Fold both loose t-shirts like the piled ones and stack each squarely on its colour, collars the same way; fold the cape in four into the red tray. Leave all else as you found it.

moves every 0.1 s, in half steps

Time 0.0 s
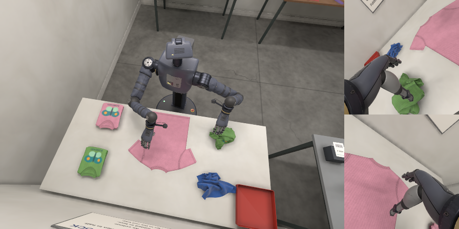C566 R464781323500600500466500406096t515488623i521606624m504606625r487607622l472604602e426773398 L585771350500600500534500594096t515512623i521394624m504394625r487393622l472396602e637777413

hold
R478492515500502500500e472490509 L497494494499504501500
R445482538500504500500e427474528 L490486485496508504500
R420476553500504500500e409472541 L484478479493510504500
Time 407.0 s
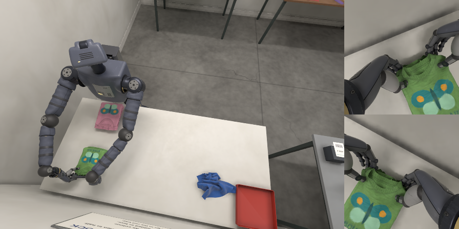C566 R333802269539577551499556417026t515526624i521567625m504567626r488568621l473569609e304736342 L362802266472577558516444581025t515474624i521433625m504433625r488433622l472432610e426749324

R501498482486500500500t500499500i500501500r500502500 L497498480484500502500t500501500m500498500
R501500482486500500500 L495500482486500500500
R499500480487500502500 L494500483486500500500
R499500480484500502500 L495500482486500500500
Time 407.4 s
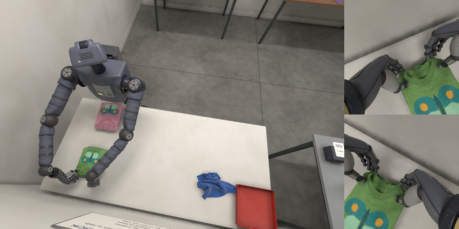C566 R333803264538582543498547412027t515525624i521568625m504568626r488569621l472571609e302736343 L361802261472582549516453587028t515475624i521432625m504432625r487431621l473430610e427750324

R499498480484500502500 L497498480484500502500
R498498482484502502500 L497498480484500502500
R498498482484502502500 L497500483484500502500
R498500482484500502500e489496503 L497500483484498502500
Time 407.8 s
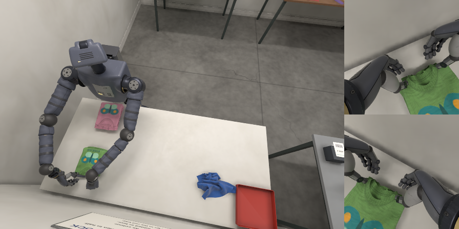C566 R332802260537587533497536407027t515525624i521568625m504568626r488569621l472571609e300737344 L360803257471587540517464592028t515475624i521432625m504432625r487431621l473430610e428751324

R497500483484500502500i500501500m500501500 L498498482484498502500l500499500
R497494483484500502500 L499494483486500503500
R495490485486500500500l500501500 L501490484487500502500t500501500i500499500m500499500r500499500
R497484489486500500500 L500484489486500500500e516500498
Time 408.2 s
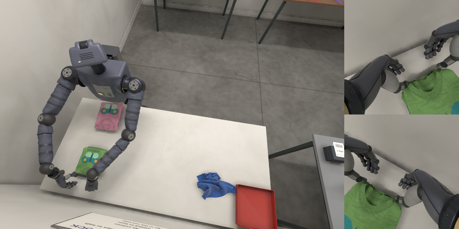C566 R332801256536590523497526403028t515525624i521569625m504569626r488569621l472571609e298736345 L360801253469590530517474595028t515475624i521431625m504431625r487431621l473429610e430752325

R497482492487500502500 L501482490486500500500
R498480496489500500500 L503480494489500503500
R500482500492500500500t500499500r500501500 L503482500493500502500
R497482503493500502500 L504482501493500502500
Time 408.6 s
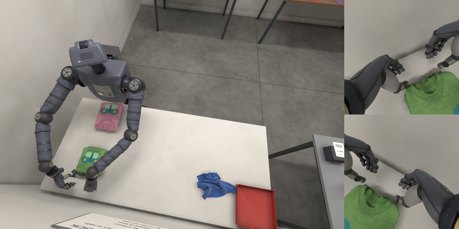C566 R331797255535592516497518402029t515525624i521569625m504569626r488570621l472571609e293735347 L361797252469592523517481597029t515475624i521431625m504431625r487430621l473429610e434753324

R499480504494500500500 L504482501494500500500
R496480504494500500500 L504480504494500500500
R497478506494500500500i500501500m500501500l500501500 L504478504493500502500m500499500l500499500
R496478507494500500500 L506478505493500502500
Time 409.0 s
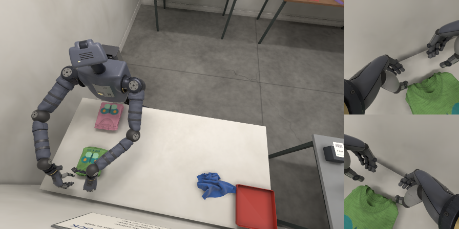C566 R330793256535593512497514401030t515524624i521569625m504569626r488570621l472572609e289733349 L362793252468593518517487598029t515475624i521431625m504430625r487430621l473428610e437754325

R496478507493500502500 L504478507494500500500
R495476509493500502500 L505476510494500500500
R496478510494500500500 L505478513494500500500
R497486509 L503486508
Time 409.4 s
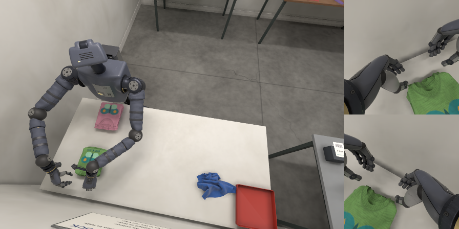C566 R329788257534594508497509400030t515524624i521570625m504570626r488570621l472572609e284731352 L363788254468594514517491598030t515475624i521431625m504430625r487430621l473428610e441755325

hold
hold
hold
R501474520495500506500t500498500i500501500m500501500r500501500l500501500 L509472517493506496500t500502500i500498500m500499500r500498500l500499500
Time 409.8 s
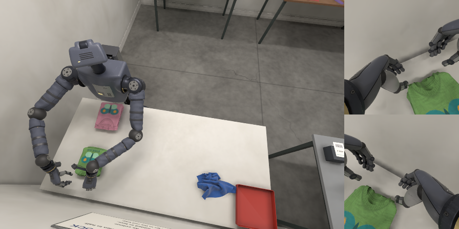C566 R329788258534594507497509400030t515524624i521570625m504570626r488570621l472572609e283731352 L363788254468594514517491598030t515475624i521431625m504430625r487430621l473428610e441755325

R498446540488500510500i500502500m500502500r500502500l500502500 L519446535487510493500t500503500m500498500l500498500
R497436552486498512500t500498500e447458538 L528438546484512491500i500498500r500498500
R499444557488498513500t500498500i500502500m500502500r500502500l500502500 L533444547484512491500t500502500i500498500m500498500r500498500l500498500
R500454555488498513500 L535456544486512492500e555494503
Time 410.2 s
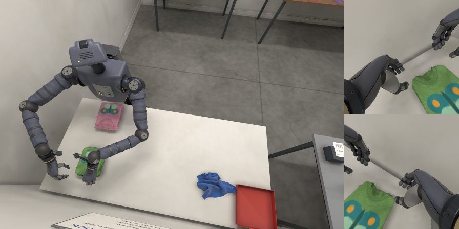C566 R329775269525597497497498400035t515522624i521572625m504572626r488572621l472574609e273723360 L369775263475597505526502597035t515478624i521428625m504428625r487428621l473426610e451755326

R503464555490498513500t500498500m500502500r500502500l500502500 L540466546487512490500t500501500i500498500r500498500l500498500
R503470558493494513500 L544472550490512490500t500501500
R505476562496490513500t500498500i500501500 L548474554491514489500t500502500m500499500
R506480566496488513500 L553478555493514487500
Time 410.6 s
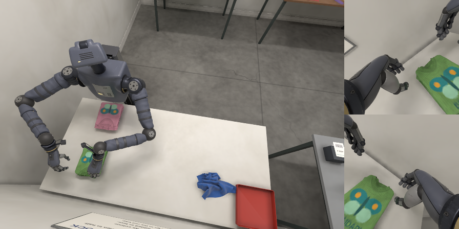C566 R329769281515599493502493400038t514520624i521573625m504574626r488574621l472576609e266720368 L380769274483599498535508593037t515480624i521427625m504427625r487426621l473424610e464754328

R508480568498486514500i500502500m500501500r500501500l500501500 L560480556494514489500i500499500m500498500r500499500l500499500
R508484571499486513500e477482533 L565484559494512489500
R509488575499486513500t501499500m500501500r500502500l500502500e480484533 L571488562495512487500t500501500i500498500r500498500l500498500
R512492580498486514500r500501500e478486535 L577490564494514486500i500499500r500499500
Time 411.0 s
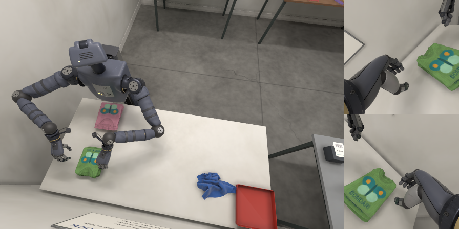C566 R330766297506599492513491401040t515519624i521575625m504575626r488575621l472577609e261717375 L394766287492599494544509589040t515481624i521425625m504425625r487425621l473423610e478752333

R511494576496488513500 L577494561494512489500
R507498548499494507500t500499500 L548498540496508493500
L516498512500504497500
R499502499
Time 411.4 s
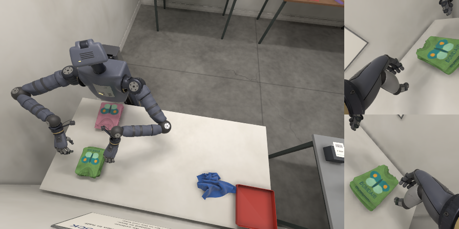C566 R332765306502600491518490402041t515519624i521575625m504575626r488576621l472578609e259716379 L403765294495600492549509587040t514481624i521425625m504425625r487425621l473422610e489751339

hold
hold
hold
R501498501
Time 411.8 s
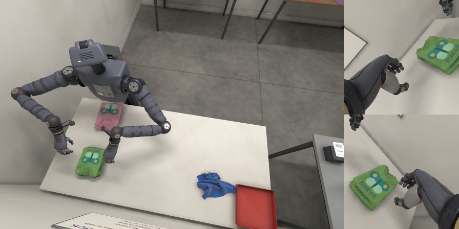C566 R332765306502600491518491402041t515519624i521575625m504575626r488576621l472578609e259716379 L403765294496600492549509587040t514481624i521425625m504425625r487425621l473422610e489750339

R501498501 L501500501
L500500500
hold
hold
B499500501
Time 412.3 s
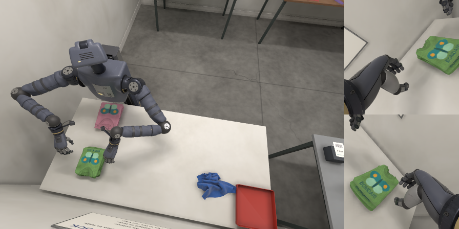C566 R332765306502600491518491402041t515519624i521575625m504575626r488576621l472578609e259716379 L403765294496600492549509587040t514481624i521425625m504425625r487425621l473422610e489750339

B490500509
B475499524
R503498506499498501500 L504496507 B461499539
R507492513499498501500 B455498544
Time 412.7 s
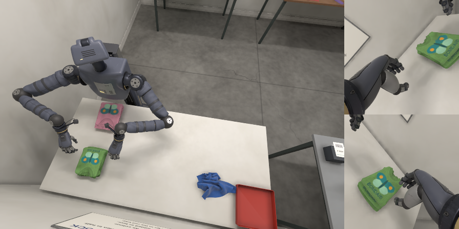C566 R340766310503600492524491403041t515519624i521575625m504575626r488576621l472578609e263716380 L412766303496600493544508590041t514481624i521425625m504425625r487425621l473422610e496750354

L506494511 B457498540
B469499529
B486500512
R493510487 L491506486 B498500504
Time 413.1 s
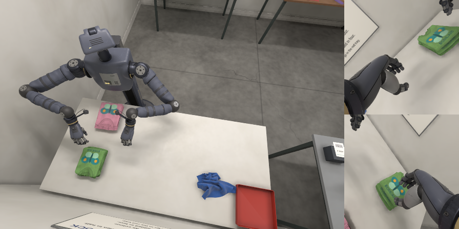C566 R353764322503600491533490406041t515519624i521575625m504575626r488576621l472578609e270716382 L426765321497600491535510593041t514481624i521425625m504425625r487425621l473422610e504750378

B501500508
B499500517
B496500526
R504494507 L506496508 B495500533
